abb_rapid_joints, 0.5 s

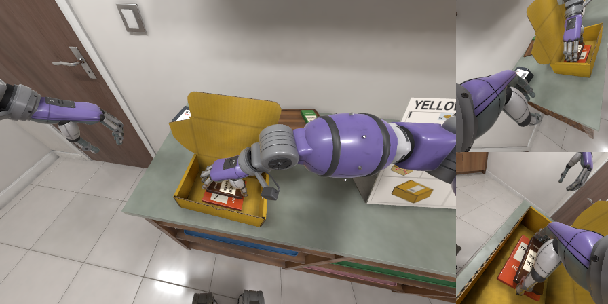R joints 102 41 -98 126 65 -46 13, 365 9 900, 0 0 -100, 23 97 0, 96, tips 15 -13 122, 21 109 123, 4 108 124, -12 108 121. L joints 65 86 -34 112 106 -63 -28, 434 320 1023, 0 0 -100, -64 76 0, 39, tips 15 -20 124, 21 -74 125, 4 -74 125, -13 -75 122. Torso joints 437. Base. Head 0 50. Camera 161 0 1315, 64 0 -77, 0 -100 0
T_ROB_R: MoveAbsJ [102.4,41.5,-97.7,125.7,65.0,-46.5,12.6], vmax, fine, tool0;
T_ROB_R: g_MoveTo 96.0;
T_ROB_R: Set_thumb [15.1,-12.9,122.4];
T_ROB_R: Set_index [20.8,109.1,122.7];
T_ROB_R: Set_middle [4.1,107.8,124.4];
T_ROB_R: Set_ring [-12.4,108.0,120.5];
T_ROB_L: MoveAbsJ [64.6,86.1,-33.7,112.4,106.0,-62.9,-28.3], vmax, fine, tool0;
T_ROB_L: g_MoveTo 39.5;
T_ROB_L: Set_thumb [14.7,-19.8,124.3];
T_ROB_L: Set_index [21.5,-74.4,125.3];
T_ROB_L: Set_middle [3.9,-74.1,125.2];
T_ROB_L: Set_ring [-12.7,-74.7,121.7];
Set_torso [436.5];
Set_base [0.0,0.0,0.0];
Set_head [0.0,50.1];

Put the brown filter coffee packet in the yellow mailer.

T_ROB_R: MoveAbsJ [101.9,41.4,-97.9,125.5,64.3,-46.2,12.6], vmax, fine, tool0;
T_ROB_R: Set_thumb [15.2,-15.1,122.1];
T_ROB_R: Set_index [20.9,112.2,121.1];
T_ROB_R: Set_middle [4.0,110.6,123.2];
T_ROB_R: Set_ring [-12.5,109.8,119.6];
T_ROB_L: Set_thumb [14.9,-20.3,124.4];
T_ROB_L: Set_middle [3.9,-73.4,125.4];
T_ROB_L: Set_ring [-12.7,-74.8,121.7];
Set_base [-0.2,0.0,0.0];
